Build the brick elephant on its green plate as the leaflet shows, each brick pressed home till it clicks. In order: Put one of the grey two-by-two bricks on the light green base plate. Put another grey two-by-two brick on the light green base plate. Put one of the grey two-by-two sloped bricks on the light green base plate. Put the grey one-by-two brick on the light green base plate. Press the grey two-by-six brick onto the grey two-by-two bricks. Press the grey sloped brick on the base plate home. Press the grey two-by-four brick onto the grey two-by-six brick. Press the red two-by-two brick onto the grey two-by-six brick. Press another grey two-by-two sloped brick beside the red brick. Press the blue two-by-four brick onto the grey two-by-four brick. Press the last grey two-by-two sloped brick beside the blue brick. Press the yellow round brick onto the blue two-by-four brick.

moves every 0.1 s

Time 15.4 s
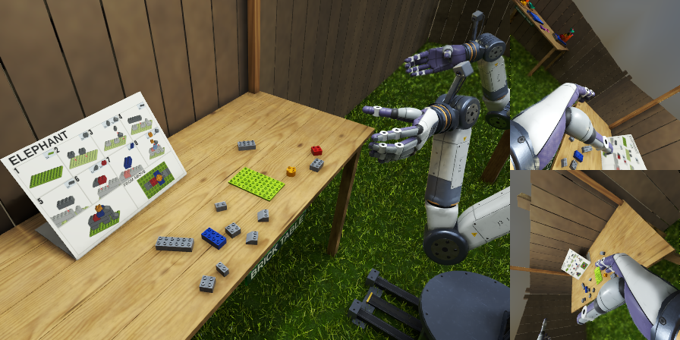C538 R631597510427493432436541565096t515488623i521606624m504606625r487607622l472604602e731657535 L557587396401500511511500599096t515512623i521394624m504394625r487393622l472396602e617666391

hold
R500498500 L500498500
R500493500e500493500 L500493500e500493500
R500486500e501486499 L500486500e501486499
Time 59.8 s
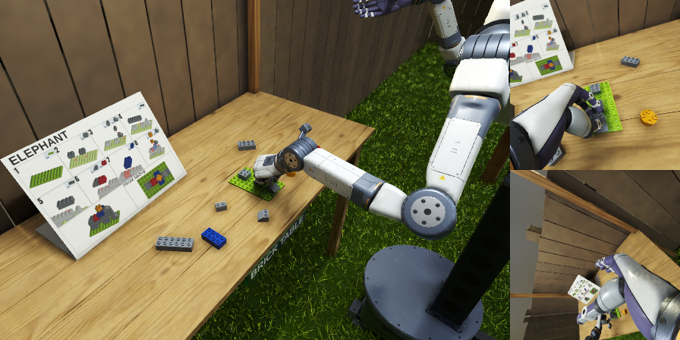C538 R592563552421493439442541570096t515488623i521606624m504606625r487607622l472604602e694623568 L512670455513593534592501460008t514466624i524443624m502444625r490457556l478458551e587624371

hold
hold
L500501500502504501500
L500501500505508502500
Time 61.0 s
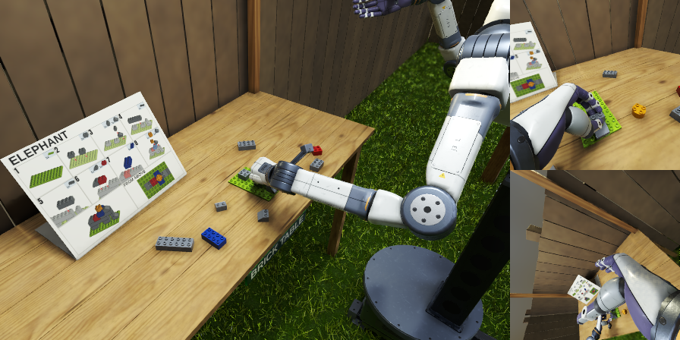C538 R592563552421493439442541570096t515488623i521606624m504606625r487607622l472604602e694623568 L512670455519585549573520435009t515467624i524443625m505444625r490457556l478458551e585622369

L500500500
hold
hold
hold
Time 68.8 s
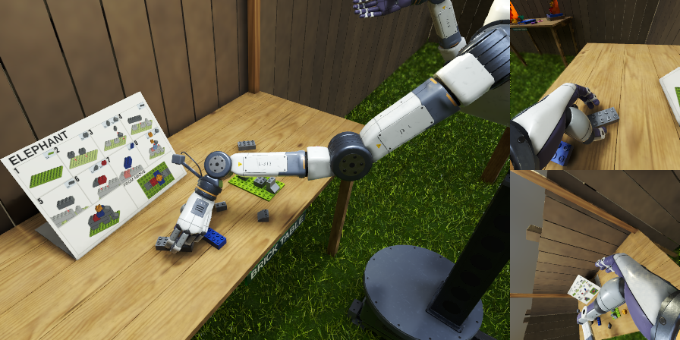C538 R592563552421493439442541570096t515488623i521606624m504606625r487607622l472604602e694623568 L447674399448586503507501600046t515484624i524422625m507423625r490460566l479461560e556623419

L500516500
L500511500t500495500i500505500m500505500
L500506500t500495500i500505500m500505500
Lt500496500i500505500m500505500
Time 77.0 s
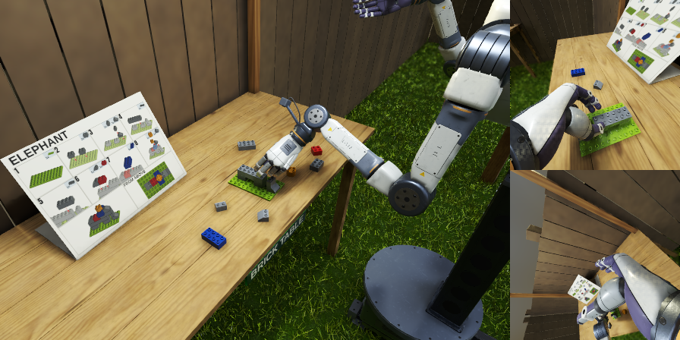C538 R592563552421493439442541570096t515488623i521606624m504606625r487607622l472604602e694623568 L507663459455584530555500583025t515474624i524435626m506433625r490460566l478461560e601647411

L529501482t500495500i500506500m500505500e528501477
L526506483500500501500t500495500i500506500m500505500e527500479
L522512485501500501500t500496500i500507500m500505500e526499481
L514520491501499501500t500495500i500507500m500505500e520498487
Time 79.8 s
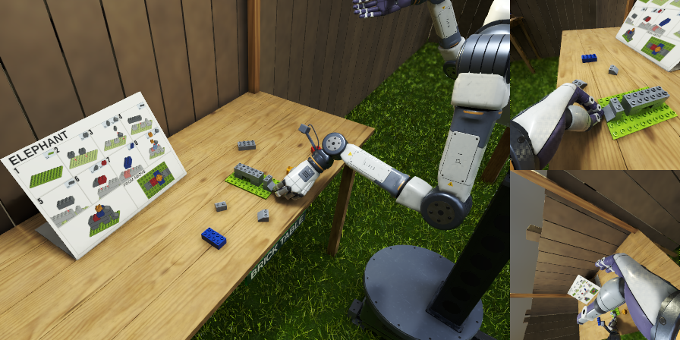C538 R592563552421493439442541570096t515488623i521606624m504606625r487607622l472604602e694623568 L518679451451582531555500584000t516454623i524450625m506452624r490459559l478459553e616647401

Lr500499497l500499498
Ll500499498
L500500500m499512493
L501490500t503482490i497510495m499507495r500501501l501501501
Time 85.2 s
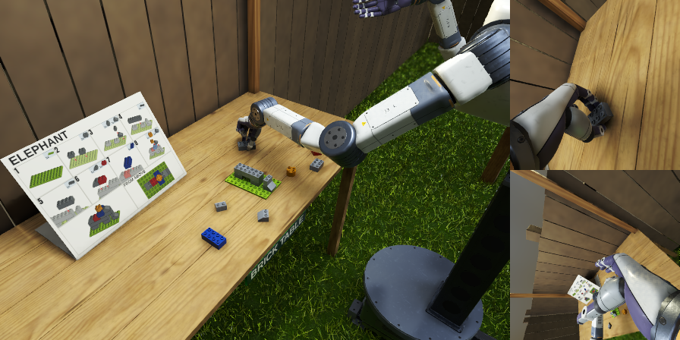C538 R592563552421493439442541570096t515488623i521606624m504606625r487607622l472604602e694623568 L492679516471596496517501401033t515478624i524431626m506430626r490460566l479461559e555620428

Lt500496500i500507500m500506500
Lt500501500i500502500m500506500
L500498500t501491498i499505498m500504498
L501490498500501500500t502477494i499511496m500508496r500500498l500499498
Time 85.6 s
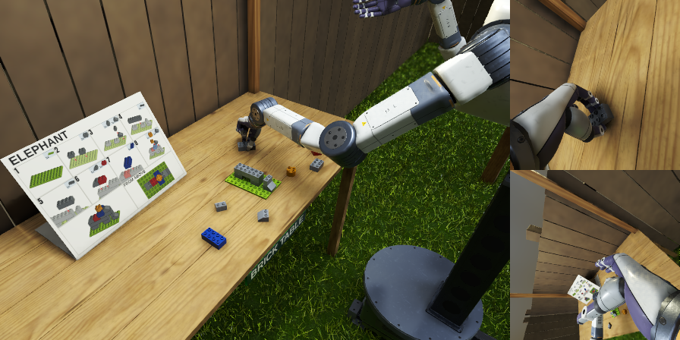C538 R592563552421493439442541570096t515488623i521606624m504606625r487607622l472604602e694623568 L492678515471596496517501401029t515478625i524435626m506435626r490460566l479461559e554620427

L501480495500503500500t503465488i498516495m500513494r500500497l501500497
L503471485500508500500t503465487i498517494m500514494r500500497l501499497
L506468475500514500500t504465487i497518494m499516493r500500497l501499497
L508473462500517499500r500500497
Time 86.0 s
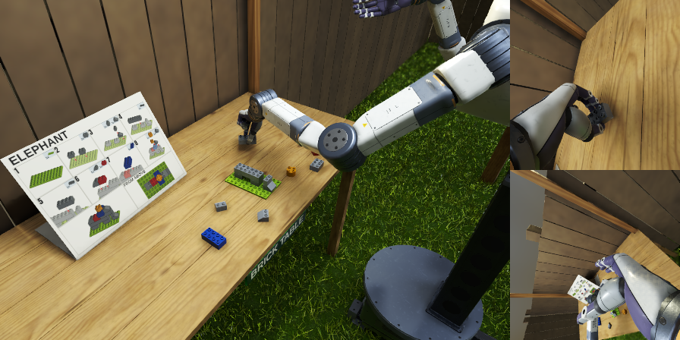C538 R592563552421493439442541570096t515488623i521606624m504606625r487607622l472604602e694623568 L494668510470595499505500400026t515475624i524435626m507434625r490460562l479460556e552617418

L510482454500518499500r500500497l500500498
L511489450500519499500r500500497l500500498
L512491449500519499500
L512492448500519499500r500499497l500499498
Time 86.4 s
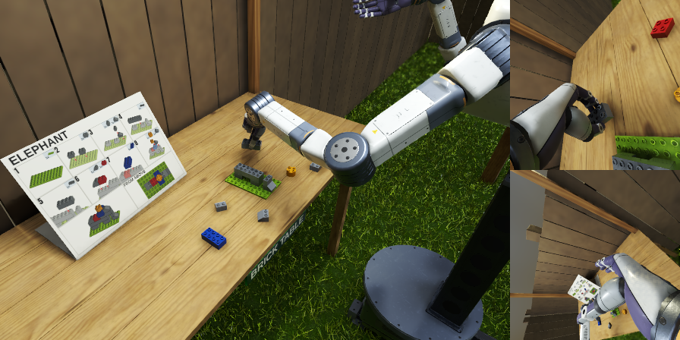C538 R592563552421493439442541570096t515488623i521606624m504606625r487607622l472604602e694623568 L498662490472596507479500402026t515475624i523435626m506434625r490460559l479460553e552611398

L511493448500518499500
L510497451500517499500
L510501454500517499500
L508506462500515499500r499499499l500499499e505487479
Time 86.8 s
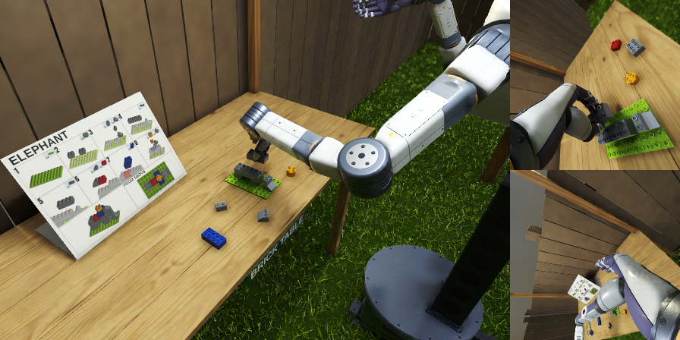C538 R592563552421493439442541570096t515488623i521606624m504606625r487607622l472604602e694623568 L503660470475596514454501411026t515475624i523435626m506434625r490459557l479459552e555605383

L506510472500511499500
L504512482499507499500
L502511490499504499500r500498499
L500507495
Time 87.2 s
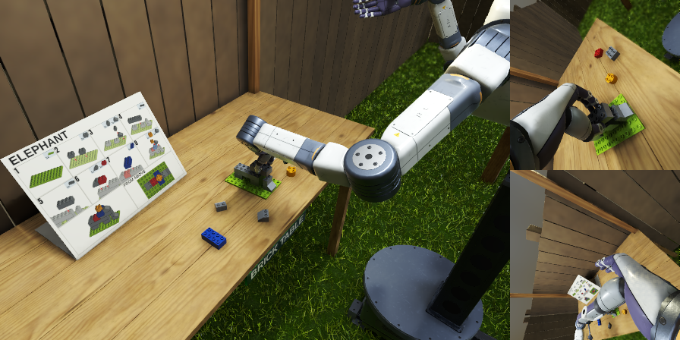C538 R592563552421493439442541570096t515488623i521606624m504606625r487607622l472604602e694623568 L505664461477596516444501417026t515475624i523435626m506434625r490458556l478458551e556603379

L500504498
L500502499
hold
hold
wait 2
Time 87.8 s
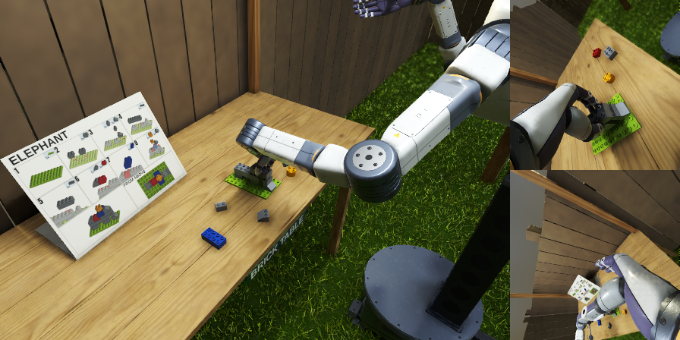C538 R592563552421493439442541570096t515488623i521606624m504606625r487607622l472604602e694623568 L505665460478596516444501417026t515475624i523435626m506434625r490457556l478458551e556603379

L500502502500495500500
L500503503500492501500
L500504501499494501500
L500503500
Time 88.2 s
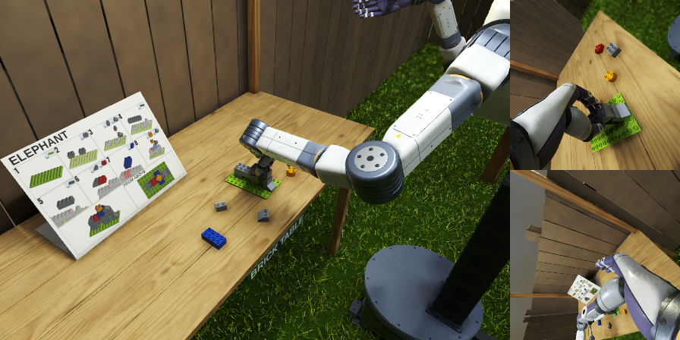C538 R592563552421493439442541570096t515488623i521606624m504606625r487607622l472604602e694623568 L505666461476596514451500413026t515475624i523435626m506434625r490457556l478458551e557603378

L500502498500503500500
L501502497500506500500
L502502497500507500500
L503502499500506500500
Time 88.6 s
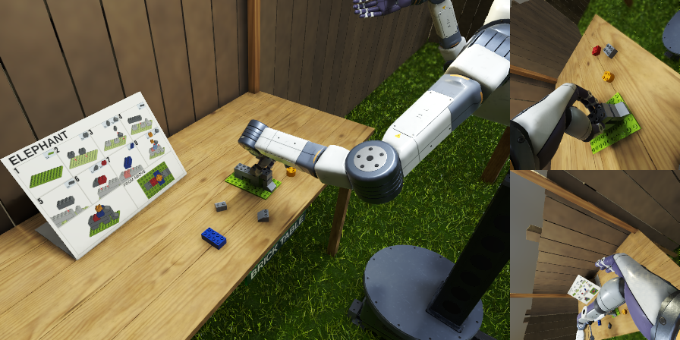C538 R592563552421493439442541570096t515488623i521606624m504606625r487607622l472604602e694623568 L505667460476596515445500416026t515475624i523435626m506435625r490457556l478458551e557604379

L502502502500501500500
L501502503500497499500
L500502502500495499500
L498503501500495500500
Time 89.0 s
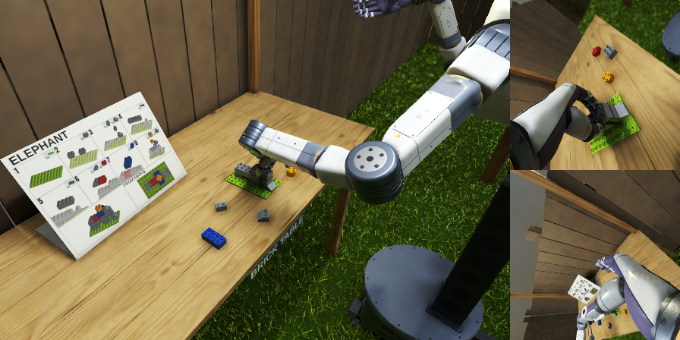C538 R592563552421493439442541570096t515488623i521606624m504606625r487607622l472604602e694623568 L506667461477596515447500415026t514475624i523435626m506434625r490457556l478458551e557604379

L499504500500499500500
L500505499500502500500
L500507499
L500510499
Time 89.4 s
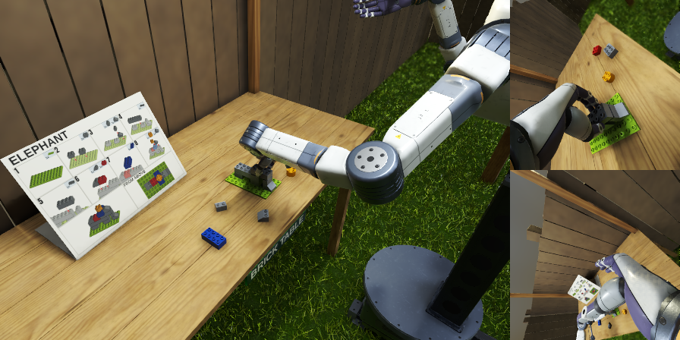C538 R592563552421493439442541570096t515488623i521606624m504606625r487607622l472604602e694623568 L506667461476596516447500415025t514475624i523435626m506435625r490457556l478458551e557604379

L500512499
L499514499
L499515499499501499500
L500516499
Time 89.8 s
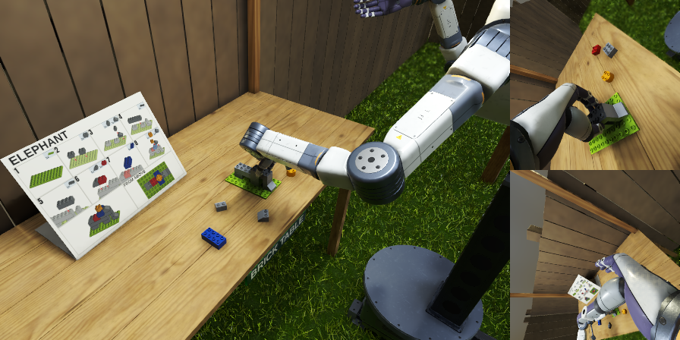C538 R593563552421493439442541570096t515488623i521606624m504606625r487607622l472604602e694623568 L506668461476596516447501415025t514475624i523435625m506435625r490457556l478458551e557605380

hold
hold
hold
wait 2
L500508499t502482495i499509497m500508497
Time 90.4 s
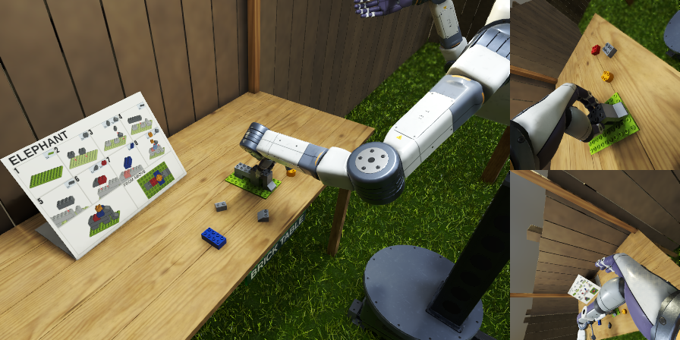C538 R593563552421493439442541570096t515488623i521606624m504606625r487607622l472604602e694623568 L506668461475596516446500416025t514476624i523436625m506435624r490457556l478458551e557605380

L500501500t500499500i500501500m500501500
L500499500t500502500i500498500m500498500
L500498500t500503500i500496500m500496500
L500497500t500506500i500491500m500492500r500501502l500501501
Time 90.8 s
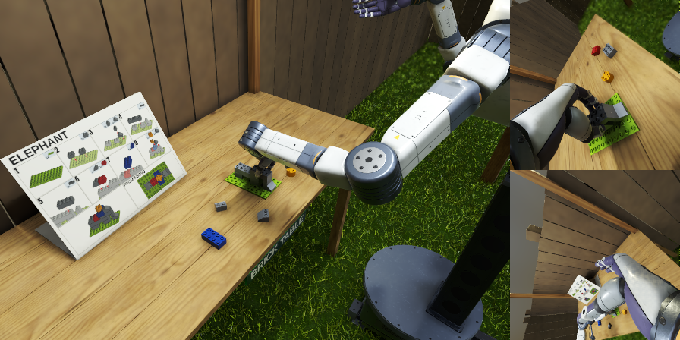C538 R592563552421493439442541570096t515488623i521606624m504606625r487607622l472604602e694623568 L506668461477596515446500416032t514479624i523432625m506432624r490457556l478458551e557605379

L500494500t501505500i500492500m500492501r500504503l501503503
L501486501t501502500m500496501r500501505l500501504
L503478503500499499500m500498501r500501504l500501503
L510474511498494496500r500499505l501501505
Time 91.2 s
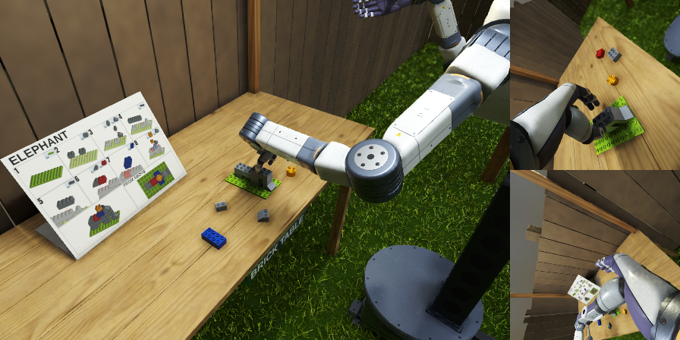C538 R592563552421493439442541570096t515488623i521606624m504606625r487607622l472604602e694623568 L507661462477596514448500415042t514482624i523425626m506425626r490459561l478460555e557602378

L520476520496489493500i501498500m501498500r500501505
L528486528495486491500l501500504
L531497532495485490500t500501500i500498500m500498500r500500502e495504510
L533504533496485489500i500499500r500500501
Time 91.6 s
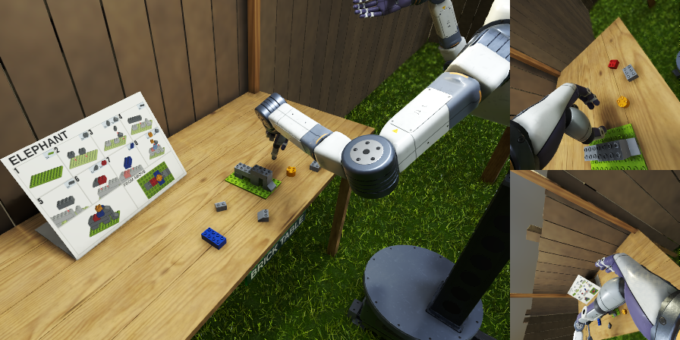C538 R592563552421493439442541570096t515488623i521606624m504606625r487607622l472604602e694623568 L519656474489599504466500406045t515483624i524423626m506423626r490460566l479461559e555601380

L533507533497486489500t500502500i500499500m500499500
L532508532498486489500
L533508532498485489500
L533508532499485488500
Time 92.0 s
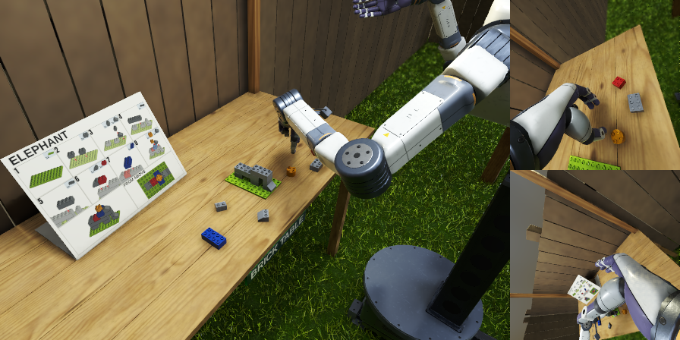C538 R592563552421493439442541570096t515488623i521606624m504606625r487607622l472604602e694623568 L534659487505600500487500401047t514484624i524423626m506423626r490460566l479461560e554608387

L533508533499485488500
L533509532500485489500
L532512530500485489500
L529516527501486489500
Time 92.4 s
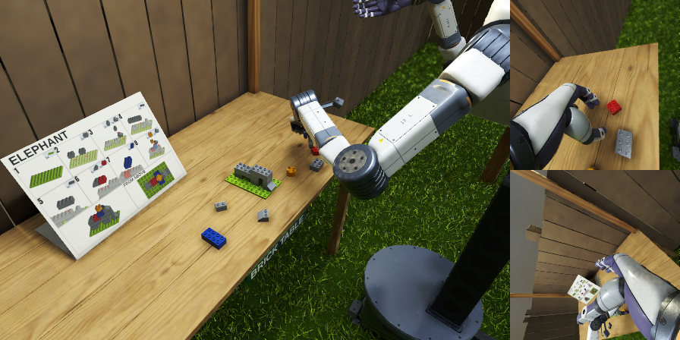C538 R592563552421493439442541570096t515488623i521606624m504606625r487607622l472604602e694623568 L548664501521598502508500400047t514484624i524422626m506423626r490460566l479461560e557616395

L525519524501488490500
L518519516501490493500
L510516510501493495500
L505511504
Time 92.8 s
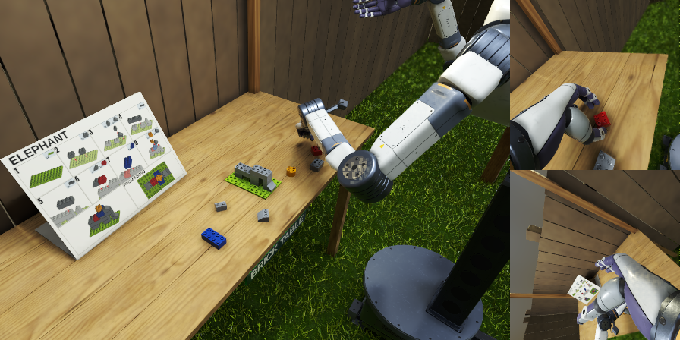C538 R592563552421493439442541570096t515488623i521606624m504606625r487607622l472604602e694623568 L555671507530595506521500402047t514484624i524422626m506423626r490460566l479461560e562624400

L502506502
L500503501
hold
hold
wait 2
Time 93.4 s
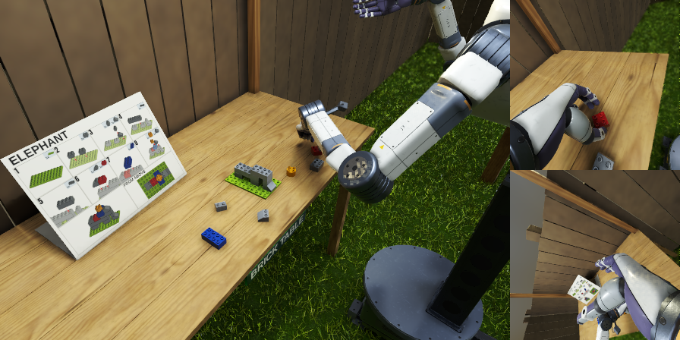C538 R592563552421493439442541570096t515488623i521606624m504606625r487607622l472604602e694623568 L555672508530595507521500402047t514484624i524422626m506423626r490460566l479461560e562624400

L500508500
L500516500t501494500i500505500m500506500
L501517499
L501512499i500505500m500506500
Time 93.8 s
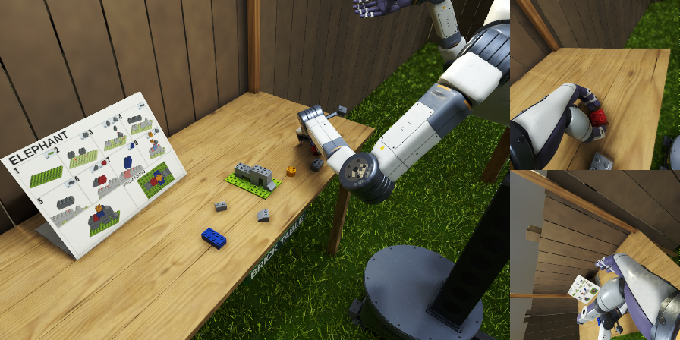C538 R592563552421493439442541570096t515488623i521606624m504606625r487607622l472604602e694623568 L555677507530595507521500402039t515480624i524426626m506427626r490460566l479461560e563626401

L500507500t500496500i500506500m500506500
L500502500t500496500i500506500m500506500
Lt500496500i500506500m500506500
Lt500501500i500506500m500501500
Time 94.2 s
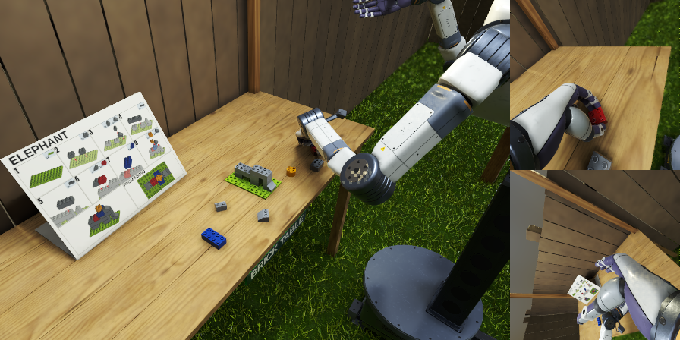C538 R592563552421493439442541570096t515488623i521606624m504606625r487607622l472604602e694623568 L555679507530595507521500402029t515477625i524433626m507433626r490460566l479461560e564626401

L499499500t500493498i499504499m500504498
L498491499500498500500t501479494i499508497m499510496r500500498l500500498
L496483498500495500500t503467489i498513495m499515494r500500497
L494479495500490500500t504466488i498515495m499516493r500500497l501500497
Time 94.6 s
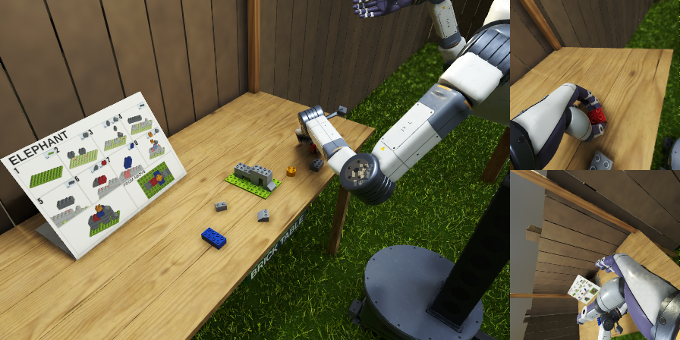C538 R592563552421493439442541570096t515488623i521606624m504606625r487607622l472604602e694623568 L554675507530595508524500403026t515475624i524434625m506434625r490460564l479461558e563625400

L492480493500484500500i498516495r500500497
L488484491500481500500m499517493r500500497l501499497
L485488490500481500500r500500497
L482491489500481500500r500500497l500500498
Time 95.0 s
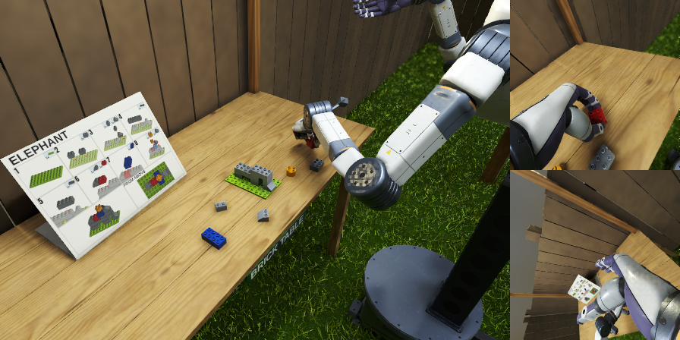C538 R592563552421493439442541570096t515488623i521606624m504606625r487607622l472604602e694623568 L549668504527595515548500412026t515475624i524434625m506435625r490460561l479460555e565624394

L481492489500481500500m500516493r500499497l500500498
L482493489500481500500
L483494489500481500500r500499498l500499498
L482494488500481500500
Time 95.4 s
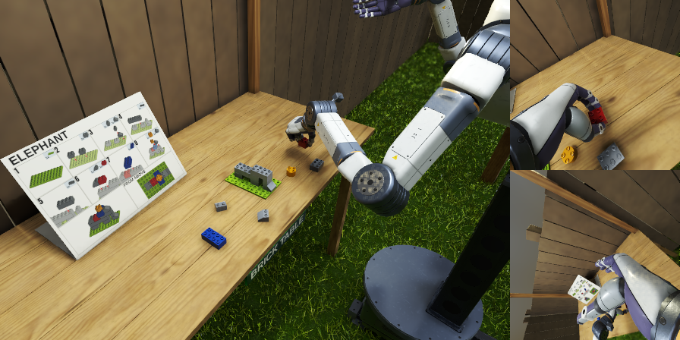C538 R592563552421493439442541570096t515488623i521606624m504606625r487607622l472604602e694623568 L541665499522595522571500429026t515475624i524434625m507435625r490459558l479460553e569626390

L482495488500481500500
L482495489500481500500r499499499l500499499
L482495489500481500500
L482495489499481500500
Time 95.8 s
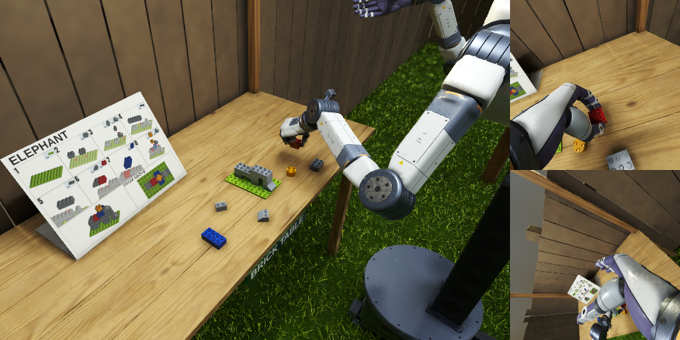C538 R592563552421493439442541570096t515488623i521606624m504606625r487607622l472604602e694623568 L533662494515595528588500452026t515475624i524435625m507435625r490458556l478458551e572628390

L481495489499481500500
L482495489500481501500
L482495488500481501500
L482495489500481500500
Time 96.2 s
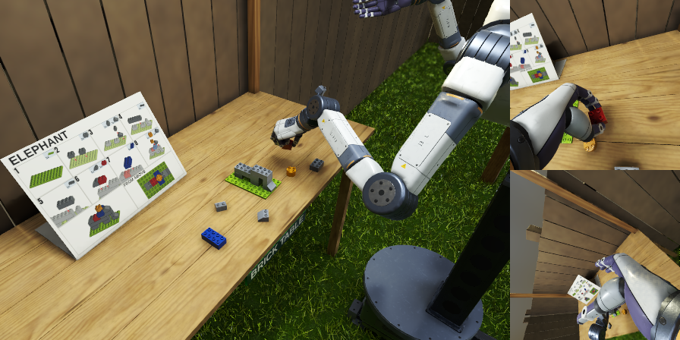C538 R592563552421493439442541570096t515488623i521606624m504606625r487607622l472604602e694623568 L525660489506595531598501478026t515475624i524435625m507435625r490458556l478458551e576632392

L481495489500481500500
L482496489500481500500
L482495489499481500500
L482495489499481500500
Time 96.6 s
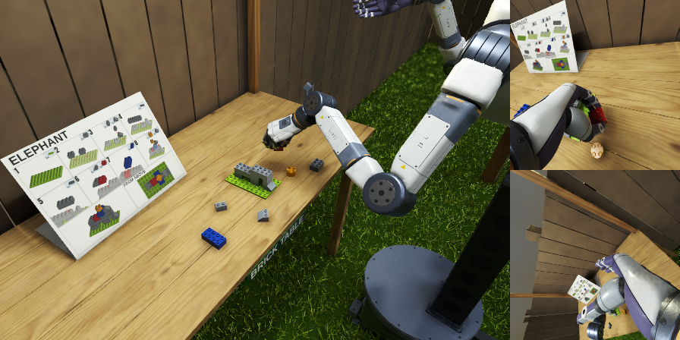C538 R592563552421493439442541570096t515488623i521606624m504606625r487607622l472604602e694623568 L517658485498595531600500506026t515475624i524435625m507435625r490458556l478458551e577635397

L481495489500481500500
L482495490500481500500e496502515
L482495490500481500500
L481495489499481500500
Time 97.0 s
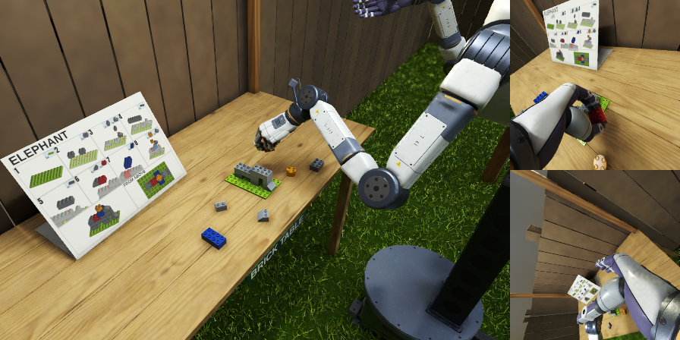C538 R592563552421493439442541570096t515488623i521606624m504606625r487607622l472604602e694623568 L509656480489595530594500534026t515475624i524435625m507435625r490458556l478458551e576636404

L481496489499481500500
L482496490500481501500
L482497489500481500500
L482499489500481500500
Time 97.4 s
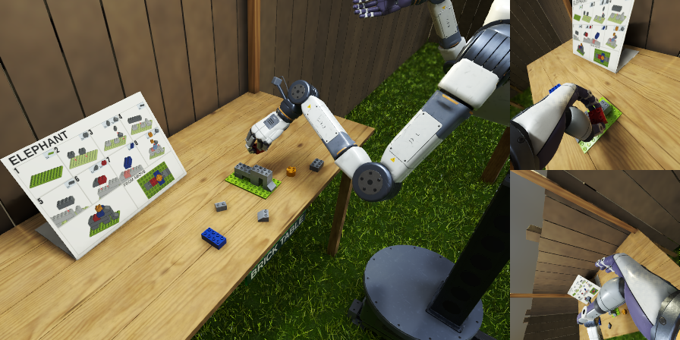C538 R592563552421493439442541570096t515488623i521606624m504606625r487607622l472604602e694623568 L500654475481595525581500559026t515475624i524435625m507435625r490458556l478458551e574636412

L482502489500481500500
L485508490499481500500
L490513491499482500500e497499514
L495517493500487500500
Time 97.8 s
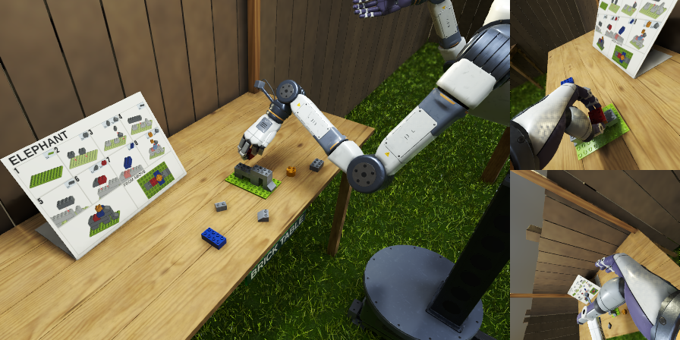C538 R592563552421493439442541570096t515488623i521606624m504606625r487607622l472604602e694623568 L494657470475595519561500579026t515475624i524435625m507435625r490458556l478458551e572636419

L499519494500493501500
L501516496
L502512498
L502508499
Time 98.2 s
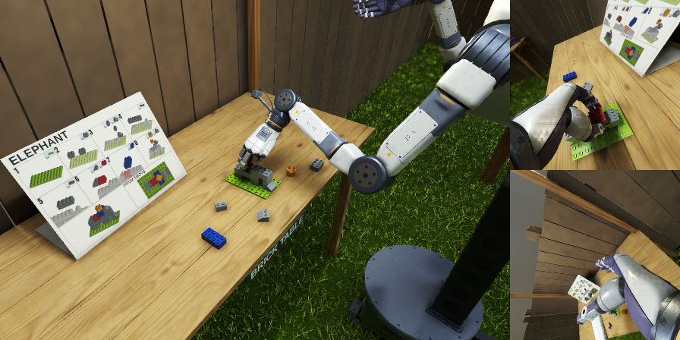C538 R592563552421493439442541570096t515488623i521606624m504606625r487607622l472604602e694623568 L494664468473595517556501583026t515475624i524435625m507435625r490458556l478458551e574637419

L501505500
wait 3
L500500499
hold
L500500500
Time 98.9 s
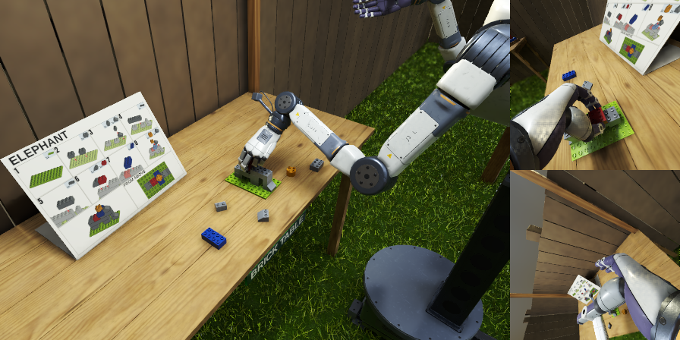C538 R592563552421493439442541570096t515488623i521606624m504606625r487607622l472604602e694623568 L494665468473595517556501583026t515475624i524435625m507435625r490458556l478458551e575638419

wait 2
L500501499500500499500
L499503498501499499500
L499503498
L500503499
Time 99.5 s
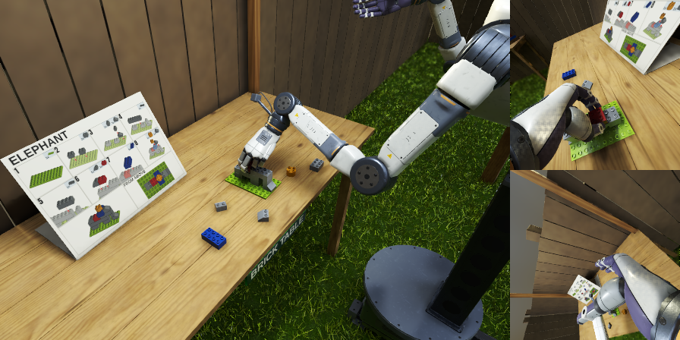C538 R592563552421493439442541570096t515488623i521606624m504606625r487607622l472604602e694623568 L494666468474595518556499583026t515475624i524435625m507435625r490458556l478458551e575638419

L502502498
L503502497
L501501497
L499501498
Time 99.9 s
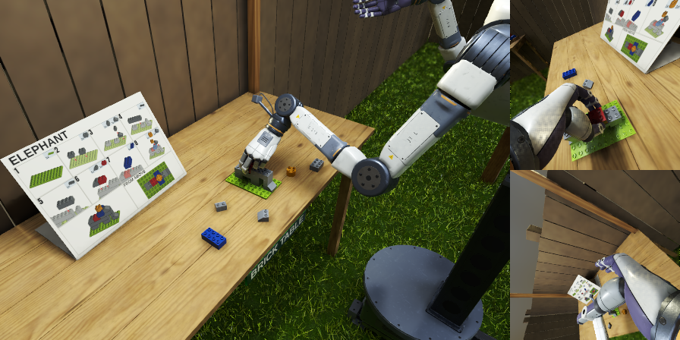C538 R592563552421493439442541570096t515488623i521606624m504606625r487607622l472604602e694623568 L495667467474595518556500583026t515475624i524435625m507435625r490458556l478458551e576638418

L499501501
L501502503
L501503503
L500505501
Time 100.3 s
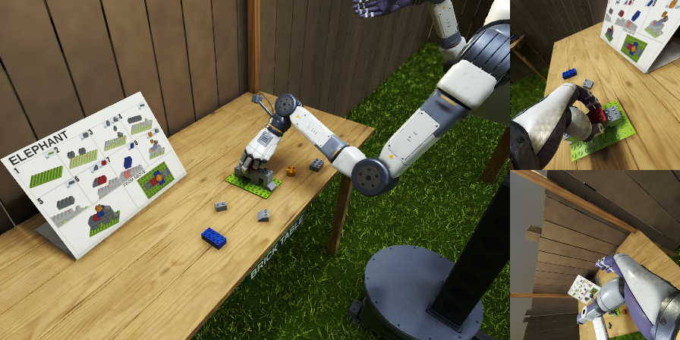C538 R592563552421493439442541570096t515488623i521606624m504606625r487607622l472604602e694623568 L494667467474595518556500583026t515475624i524434625m507435625r490458556l478458551e576638419

L499507500
L499510500
L500512500
L500513500
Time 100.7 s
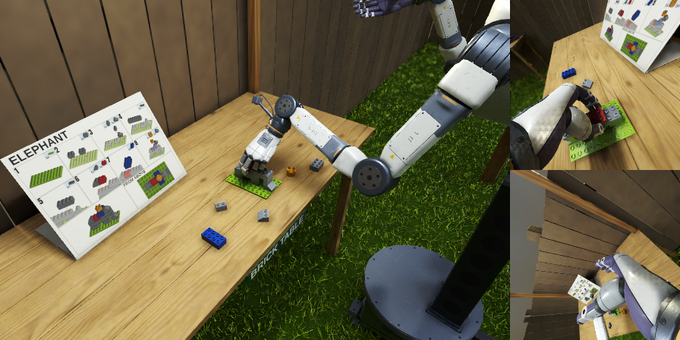C538 R593563552421493439442541570096t515488623i521606624m504606625r487607622l472604602e694623568 L494668467473595518556500583026t516475624i524435625m507435625r490458556l478458551e576638419

hold
hold
L499512500
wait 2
L499506500t501482495i499508498m499508497
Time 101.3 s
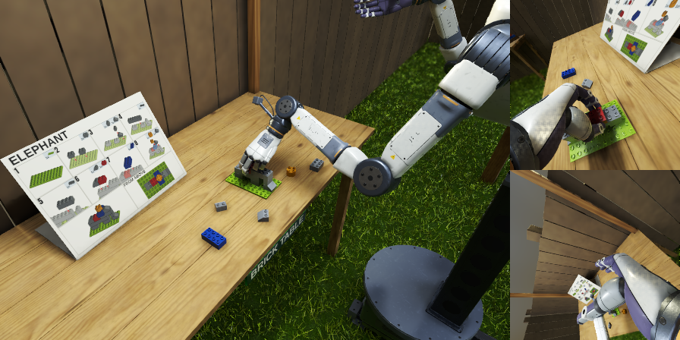C538 R593563552421493439442541570096t515488623i521606624m504606625r487607622l472604602e694623568 L494668467473594518556500583026t516475624i524435625m507435625r490458556l478458551e576638418

L500500500t499500500i500501500m500501500
L500499500t500502500i500498500m500498500
L500498500t500504500i500496500m500496500
L500496500t500505500i500492500m500492500r500501502l500501501
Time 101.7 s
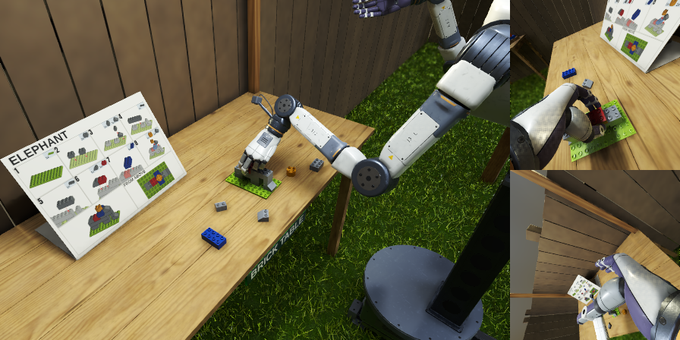C538 R592563552421493439442541570096t515488623i521606624m504606625r487607622l472604602e694623568 L494667467474595518556500583033t516479624i524431625m507431625r490458556l478458551e576638419

L500494500t500501500i500497500m500496500l500500503
L499486499t500502500i499496500m500495500r500501506l500501503
L497479497500501499500t500502500i499497500e491494496
L493477492497506496500r500500503l501503504
